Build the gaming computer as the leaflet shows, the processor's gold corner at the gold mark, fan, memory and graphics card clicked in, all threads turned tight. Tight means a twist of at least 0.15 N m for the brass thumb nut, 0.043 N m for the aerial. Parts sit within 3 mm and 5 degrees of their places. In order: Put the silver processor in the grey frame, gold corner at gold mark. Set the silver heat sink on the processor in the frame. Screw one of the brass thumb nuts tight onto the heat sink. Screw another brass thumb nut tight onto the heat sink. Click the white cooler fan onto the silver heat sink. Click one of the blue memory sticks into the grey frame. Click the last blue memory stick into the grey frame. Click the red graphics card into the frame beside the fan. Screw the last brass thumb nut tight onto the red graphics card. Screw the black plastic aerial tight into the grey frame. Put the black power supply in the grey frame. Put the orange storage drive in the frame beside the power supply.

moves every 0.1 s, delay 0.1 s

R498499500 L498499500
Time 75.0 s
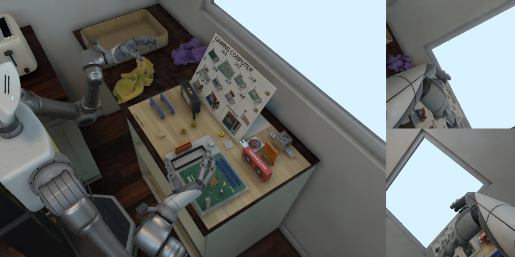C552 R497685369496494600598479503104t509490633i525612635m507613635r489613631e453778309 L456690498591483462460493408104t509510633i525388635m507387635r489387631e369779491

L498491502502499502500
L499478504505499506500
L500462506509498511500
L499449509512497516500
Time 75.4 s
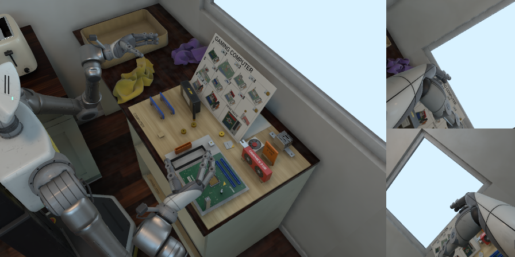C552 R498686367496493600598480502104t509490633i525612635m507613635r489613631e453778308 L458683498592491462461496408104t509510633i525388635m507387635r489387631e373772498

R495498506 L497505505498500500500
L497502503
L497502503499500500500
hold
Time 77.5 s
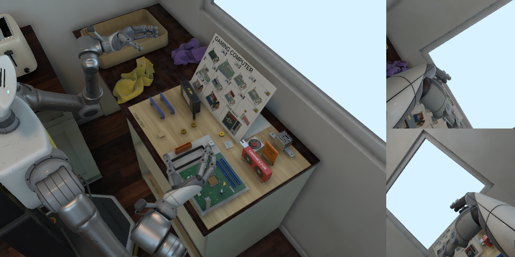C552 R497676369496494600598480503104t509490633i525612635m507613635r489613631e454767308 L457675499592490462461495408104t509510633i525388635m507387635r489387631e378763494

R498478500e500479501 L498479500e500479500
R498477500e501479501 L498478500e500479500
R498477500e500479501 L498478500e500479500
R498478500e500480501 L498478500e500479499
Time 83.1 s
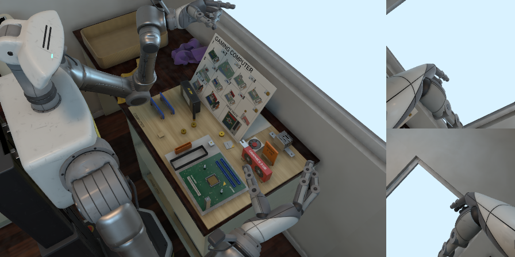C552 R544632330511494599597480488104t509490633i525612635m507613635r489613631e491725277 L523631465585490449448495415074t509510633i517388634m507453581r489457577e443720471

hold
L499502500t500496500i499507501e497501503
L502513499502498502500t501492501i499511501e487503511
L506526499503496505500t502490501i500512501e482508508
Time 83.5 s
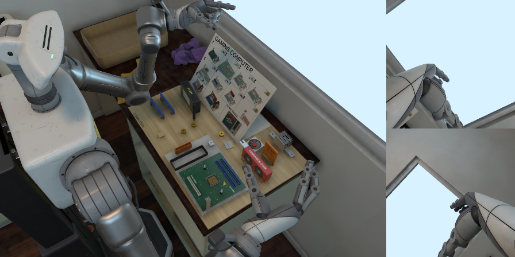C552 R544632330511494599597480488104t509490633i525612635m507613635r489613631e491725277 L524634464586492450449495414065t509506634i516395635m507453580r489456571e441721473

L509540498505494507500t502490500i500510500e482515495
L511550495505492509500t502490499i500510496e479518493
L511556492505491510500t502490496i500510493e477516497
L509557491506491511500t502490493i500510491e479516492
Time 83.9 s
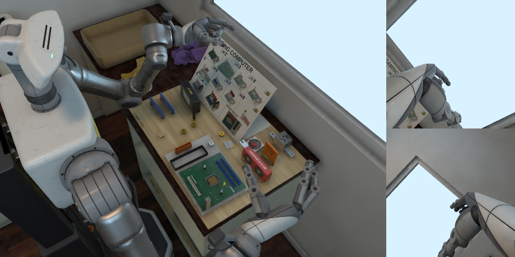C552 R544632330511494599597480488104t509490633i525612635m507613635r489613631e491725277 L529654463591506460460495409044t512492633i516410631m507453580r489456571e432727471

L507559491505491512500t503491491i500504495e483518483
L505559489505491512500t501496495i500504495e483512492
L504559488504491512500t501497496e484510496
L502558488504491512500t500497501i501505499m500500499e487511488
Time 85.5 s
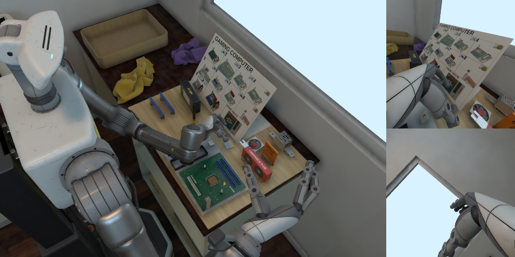C552 R544632330511494599597480488104t509490633i525612635m507613635r489613631e491725277 L537758444569571510515500401030t514482623i517417624m507453581r489456571e427739445

L503532494499495507500e513496484
L501520496499497505500e511495494
L499509499e507497500
hold
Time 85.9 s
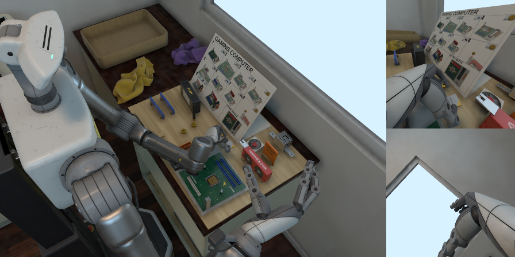C552 R544632330511494599597480488104t509490633i525612635m507613635r489613631e491725277 L538768442563576514521500402030t514482623i517417624m507453581r489456571e431738441

hold
hold
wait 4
L498498500
hold
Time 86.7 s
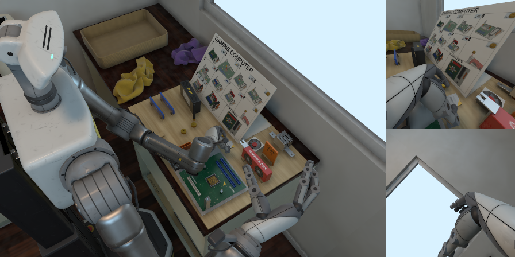C552 R544632330511494599597480488104t509490633i525612635m507613635r489613631e491725277 L538768442563577513520500402030t514482623i517417624m507453581r489456571e431738441

hold
L503506503500501500500
L508512505500502500500
L509514505500502500500
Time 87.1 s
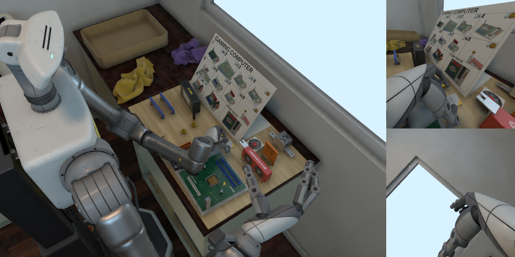C552 R543632330511494599597480488104t509490633i525612635m507613635r489613631e491725277 L539770443563577513520500402030t514482623i517417624m507453581r489456571e432738442

L507511504500502500500
L503506503
L500502501500501499500
hold
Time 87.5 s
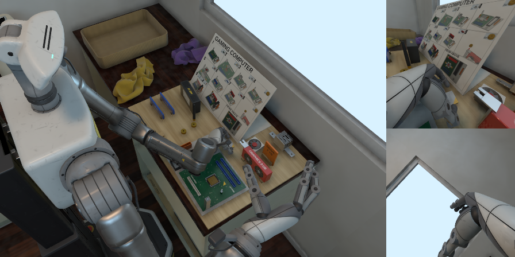C552 R544632330511494599597480488104t509490633i525612635m507613635r489613631e491725277 L542774444563577511517500402030t514482623i517417624m507453581r489456571e433737442

L498499500
hold
L499501501
L499502500
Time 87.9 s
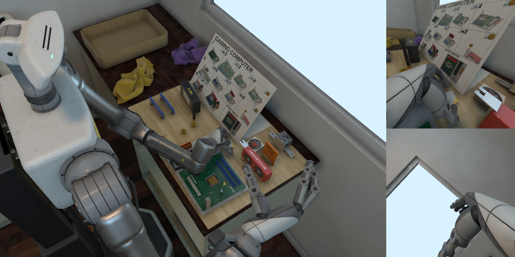C552 R544632330511494599597480488104t509490633i525612635m507613635r489613631e491725277 L542774444564576511517500401030t514482623i517417624m507453581r489456571e432737442

L498503500
L498503500
L498503500499501500500
L499503500
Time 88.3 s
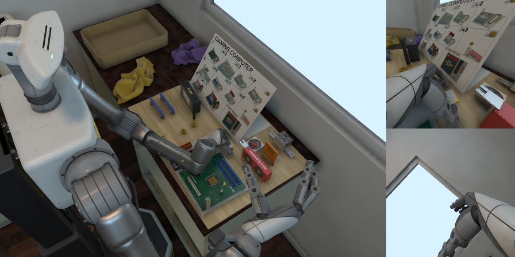C552 R543632330511494599597480488104t509490633i525612635m507613635r489613631e491725277 L542776444564576511517500401030t515481622i517417624m507453581r489456571e432737442

L499499500500500500500
hold
L499499501
hold
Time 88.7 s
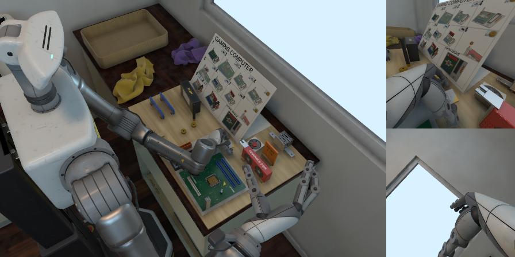C552 R544632330511494599597480488104t509490633i525612635m507613635r489613631e491725277 L542776444564576510516500401030t514481622i517417624m507453581r489456571e432737442

hold
hold
hold
L499498500t500501501
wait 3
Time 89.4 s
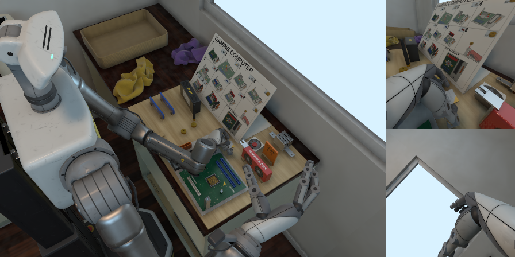C552 R544632330511494599597480488104t509490633i525612635m507613635r489613631e491725277 L542775444564576511517500401031t514482623i517417624m507453581r489456571e432737442

Lt501497499i500503500
Lt501495499i500505500
hold
Li501505500
Li500505500
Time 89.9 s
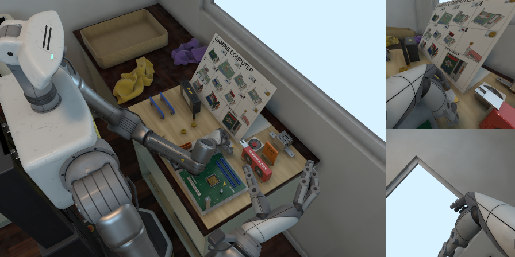C552 R544632330511494599597480488104t509490633i525612635m507613635r489613631e491725277 L542775444564576511517500401024t515478622i517423624m507453581r489456571e432737442

Lt500499500i500505500
Lt501496500i501505500
Lt501495500i501505500
Lt501495500i501505500
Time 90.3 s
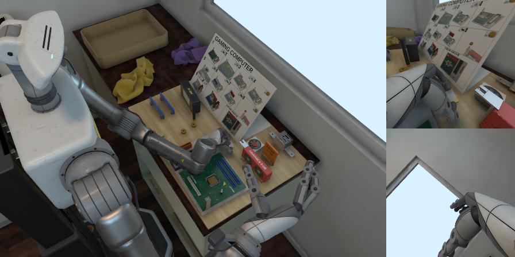C552 R544632330511494599597480488104t509490633i525612635m507613635r489613631e491725277 L542775444564576511516500401019t515475622i518428624m507453581r489456571e432737442

Lt500498500i500502499
Lt500495498i500506497m500500498r500500498
Lt500492498i501509496m500500496r500500497
Lt501491498i502510496r500500497
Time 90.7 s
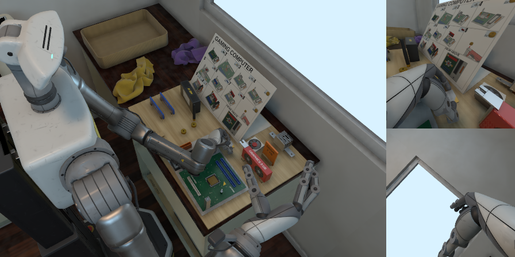C552 R544632330511494599597480488104t509490633i525612635m507613635r489613631e491725277 L542775444564576511517500401019t515475622i518428624m507453578r489456570e432737442

Lt501490498m500500497r500500497
Lt501490498m500500497r500500497
Lt501490498m500500497r500500497
Lt501490498m500500497r500500497
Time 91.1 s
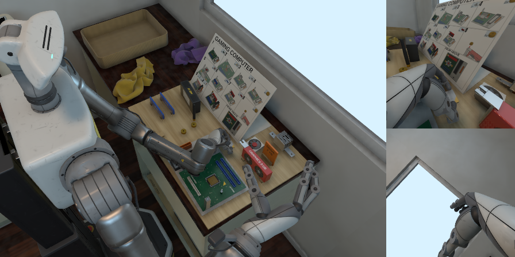C552 R544632330511494599597480488104t509490633i525612635m507613635r489613631e491725277 L542775444564576511517500401018t515475622i518428624m507453574r489456566e432737442

L497493501t501490497m500500497r500499497
L495481501
L485473504t501490497m500500497r500499497
L467473508500499500500
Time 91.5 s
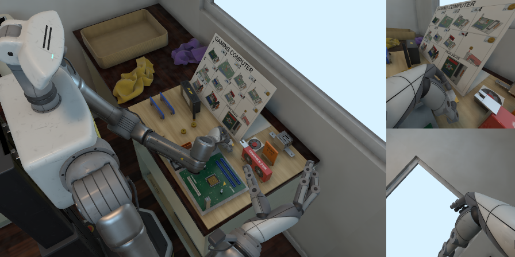C552 R544632330511494599597480488104t509490633i525612635m507613635r489613631e491725277 L539769445564576510516500401018t515475622i518428624m507453571r489455562e430738443

L451479513t501490498m500499497r499499498e464512516
L443486515501499500500e456513518
L440493516501499500500e451512517
L438498515500498500500e447510514
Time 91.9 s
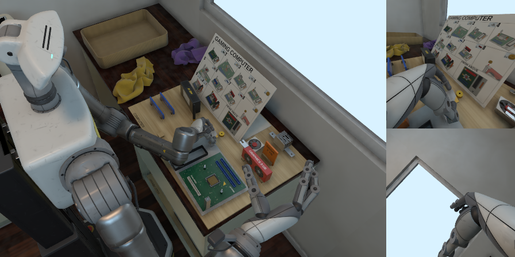C552 R543632330511494599597480488104t509490633i525612635m507613635r489613631e491725277 L517762450564576511518500402019t515475622i518428624m507452568r489454560e411744450

L438500515e446506513
L438501515501498501500e444503513
L438501516e443499513
L438501516500498500500e441495513
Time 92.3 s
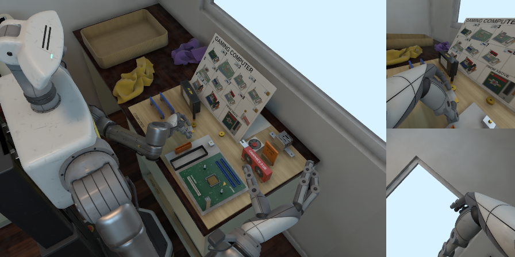C552 R543632330511494599597480488104t509490633i525612635m507613635r489613631e491725277 L491762457563577513519500402019t515475622i518428624m507452568r488454560e387745456

L438503516e439491512
L438504515e438487511
L440508514501499500500e439482510
L445511513501498500500e444479509
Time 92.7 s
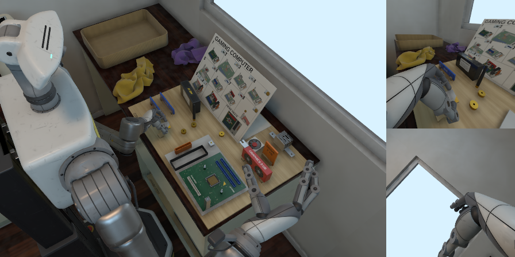C552 R543632330511494599597480488104t509490633i525612635m507613635r489613631e491725277 L466764463563577513521500402019t515475622i518428624m507452568r488454560e360740461

L458516511e458481507
L475519507e475488503
L489518503e489495500
L496512501e497499499
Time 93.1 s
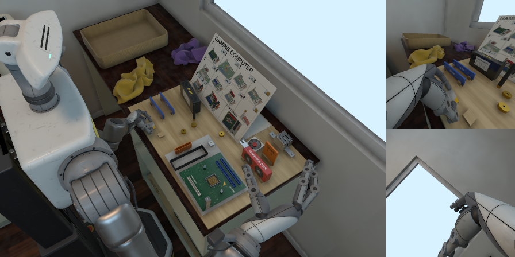C552 R543632330511494599597480488104t509490633i525612635m507613635r489613631e491725277 L454772466563577514522500402019t515475622i518428624m507452568r488454560e347734463

L498507500e500500499
L498505500
L499504500
L499503500
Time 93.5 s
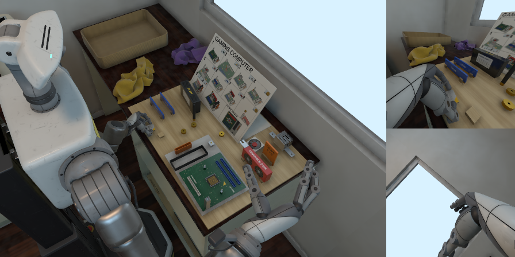C552 R543632330511494599597480488104t509490633i525612635m507613635r489613631e491725277 L454774466563577515522500402019t515475622i518428624m507452568r488454560e347734463

hold
hold
hold
Lt501493498i500507497r500499500
Lt500498499i500502499r500499500
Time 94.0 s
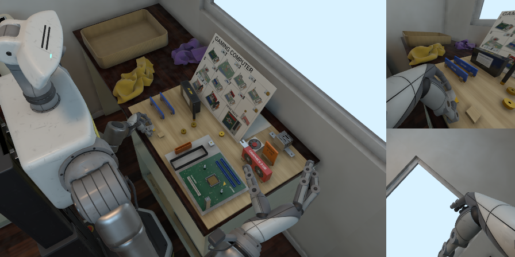C552 R544632330511494599597480488104t509490633i525612635m507613635r489613631e491725277 L454775466563577515522500402019t515475622i518428624m507452568r488454560e347734463

L499500500t500501500i501500500r500501500
Li501499500r500501500
Lt500501500i500498500
Lt500503500i499494500m500501504r500501504
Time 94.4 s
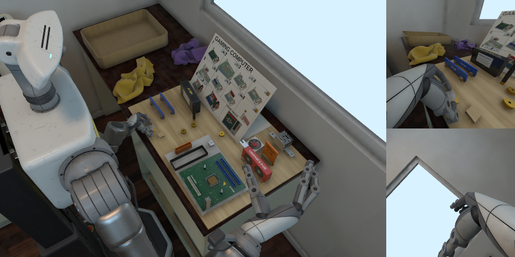C552 R543632330511494599597480488104t509490633i525612635m507613635r489613631e491725277 L454775466563577515522500402020t515476622i519428624m507452568r488454560e347734463

Lt499506501i498492500m500501506r501501506
Lt498507502i498491500m500500506r501501506
Lt499504501m500500507r500501506
Lt500501499m500500506r500501505
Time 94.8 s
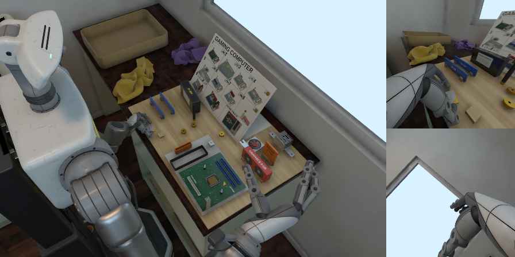C552 R543632330511494599597480488104t509490633i525612635m507613635r489613631e491725277 L454775466563577515522500402030t514482624i516418624m507453574r489456567e347734463

hold
Lm500500502
hold
hold
L498491501500505500500
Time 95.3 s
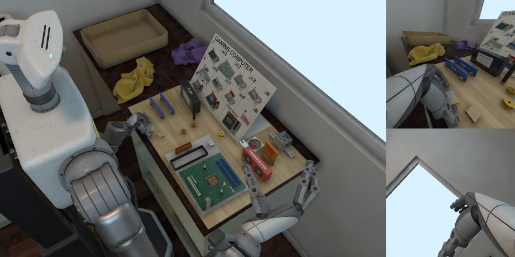C552 R544632330511494599597480488104t509490633i525612635m507613635r489613631e491725277 L454775466563577515522500402031t514482622i516417624m507453580r489457571e347734463

L498483502500511500500
L497484503500519500500e485472537
L497490504500526500500e483460548
L497494505499530499500e483451552
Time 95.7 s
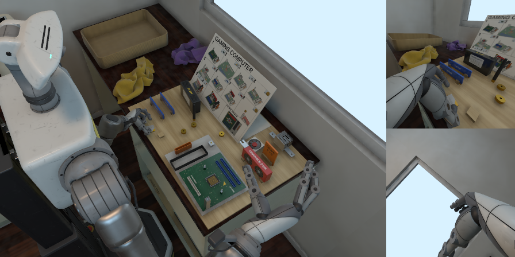C552 R544632330511494599597480488104t509490633i525612635m507613635r489613631e491725277 L453769466564577499497501400031t514482622i516417624m507453580r489457571e342724476

L497496505499531499500e487447550
L498497505499532500500
L498498505499532500500
L498498505499532499500
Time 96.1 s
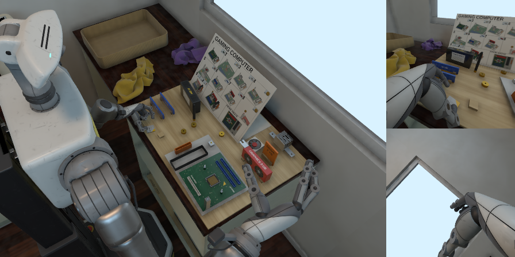C552 R543632331511494599597480488104t509490633i525612635m507613635r489613631e491725277 L453768467557577470454500411031t514482622i516417624m507453580r489457571e338703495

L498499505500532499500e503459529
L499500504500533500500e509468524
L500501504499532500500
L500501504499529500500
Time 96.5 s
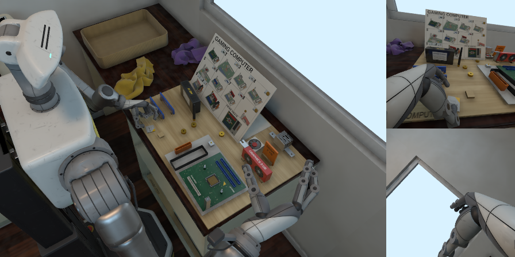C552 R543632331511494599597480488104t509490633i525612635m507613635r489613631e491725277 L452769468538577448419501442031t514482622i516417624m507453580r489457571e340691504

L499502503500526501500
L499503502500520501500
L500504502499513500500
L500503501499506500500
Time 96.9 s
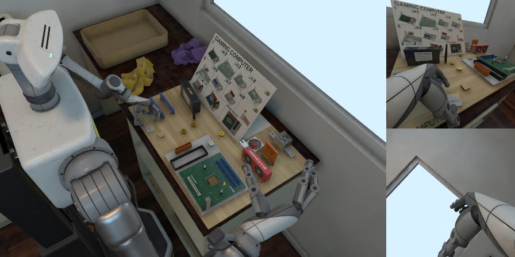C552 R543632331511494599597480488104t509490633i525612635m507613635r489613631e491725277 L451770468521577439405500468031t514482622i516417624m507453580r489457571e343692505

L499501500500502500500
hold
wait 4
L500500499
hold
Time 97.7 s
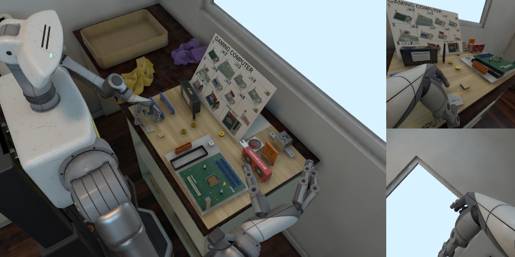C552 R543632331511494599597480488104t509490633i525612635m507613635r489613631e491725277 L451771468520577439405500469031t514482622i516417624m507453580r489457571e343692505

hold
hold
L501503495500501500500
L502506490
L502507489500501500500
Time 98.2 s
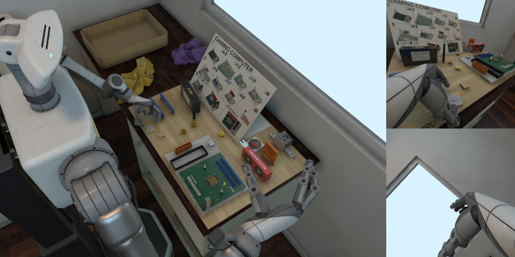C552 R543632331511494599597480488104t509490633i525612635m507613635r489613631e491725277 L452772467519577439405500470031t514482622i516417624m507453580r489457571e344694505

L502506492
L501504495500501500500
hold
hold
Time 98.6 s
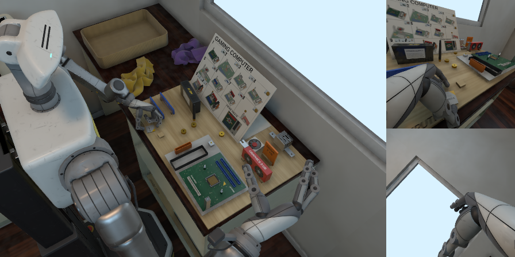C552 R543632331511494599597480488104t509490633i525612635m507613635r489613631e491725277 L453774464518577438404500471031t514482622i516417624m507453580r489457571e346695504

hold
L499500500
L499501500
L499503500
L499503500
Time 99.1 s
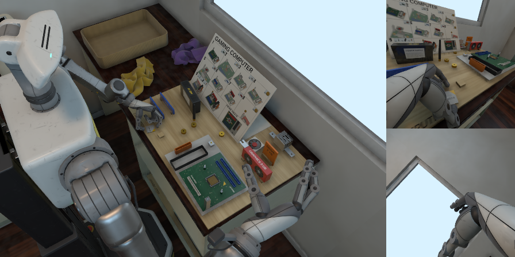C552 R543632331511494599597480488104t509490633i525612635m507613635r489613631e491725277 L453775464518577438404500471031t514482622i516417624m507453580r489457571e346696504

L499503500
L499503500
L499503500
L499499500
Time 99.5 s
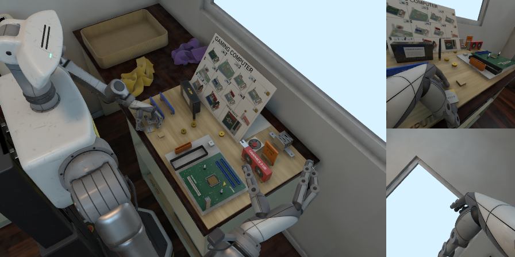C552 R543632330511494599597480488104t509490633i525612635m507613635r489613631e491725277 L453776464518576438404500471031t514482622i516417624m507453580r489457571e346697503

Lt500500501
hold
hold
hold
hold
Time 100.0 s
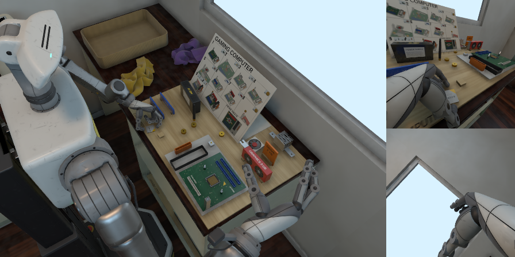C552 R543632331511494599597480488104t509490633i525612635m507613635r489613631e491725277 L453775464518577438404500471031t514482623i516417624m507453580r489457571e346696504

hold
L500499499
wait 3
Lt501497500i501504500
Lt501495500i501505500
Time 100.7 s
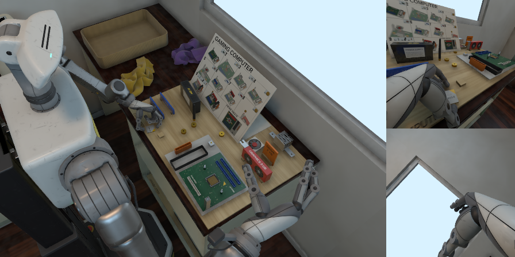C552 R543632331511494599597480488104t509490633i525612635m507613635r489613631e491725277 L453775464518577438404500471031t514482623i516417624m507453580r489457571e346696504

hold
Li500505500
Li500506500
Li500505500
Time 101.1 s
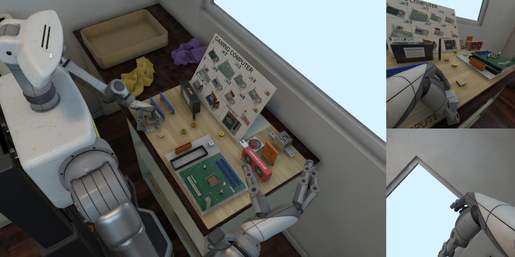C552 R543632331511494599597480488104t509490633i525612635m507613635r489613631e491725277 L453775464518577438404500471023t515477623i517423624m507453580r489457571e346696504

Lt499505500i501506500
Li501506500
Li501506500
Li501506500
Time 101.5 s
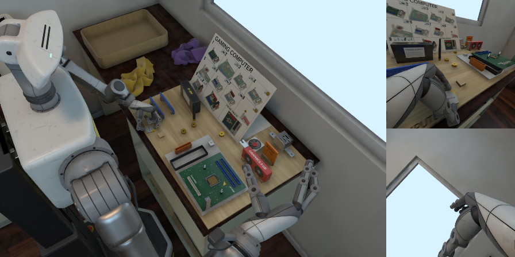C552 R543632331511494599597480488104t509490633i525612635m507613635r489613631e491725277 L453775464518577438404500471023t514481623i518431624m507453580r489457571e346696504

Li500506500
Li500506500
Lt500498499i500501499
Lt501494499i501503498
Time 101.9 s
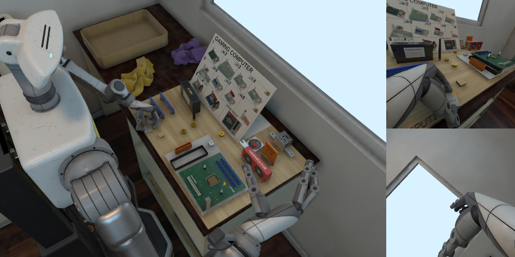C552 R543632331511494599597480488104t509490633i525612635m507613635r489613631e491725277 L453775464518577438404500471022t514482623i518436625m507453580r489457571e346696504

Lt501493499i501504497m500500497r500500497
hold
Lm500500496r500500497
Lt500495499m500500497r500500497
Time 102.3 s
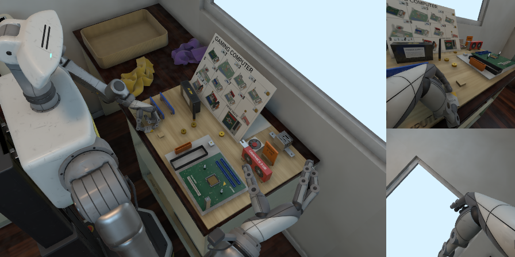C552 R543632331511494599597480488104t509490633i525612635m507613635r489613631e491725277 L453775464518577438404500471021t515481622i519435624m507453577r489457568e346696504

Lm500500497r500500497
Lm500500497r500499497
hold
L501494498
L504484495
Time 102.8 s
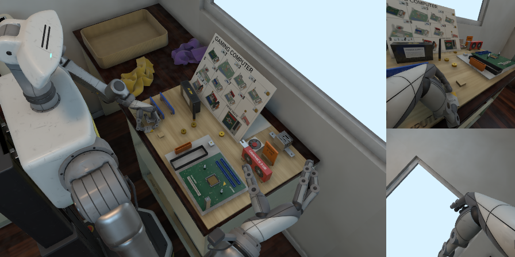C552 R543632331511494599597480488104t509490633i525612635m507613635r489613631e491725277 L453775464518577438404500471021t515481622i519435624m507453573r489456564e346696504

L514478485500498500500
L527478473500497499500m500499499r500499499
L537480465500497499500t500493499i501506497m500499498e562485528
L540483461500496500500t500492499i501507497m500499497r500499498e569492522
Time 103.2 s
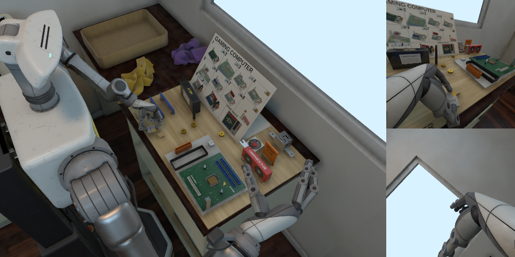C552 R543632331511494599597479488104t509490633i525612635m507613635r489613631e491725277 L461767456521576439405501468021t515481622i519435624m507452572r489455563e363688515

L540485459501496501500t500491499i501508497r500499498
L540486459501496501500t500491499i501509496m500500498
L541487458501496500500t501490498i502510495r500499499
L541487458501496500500t501490498m500500499r500500499e564517490
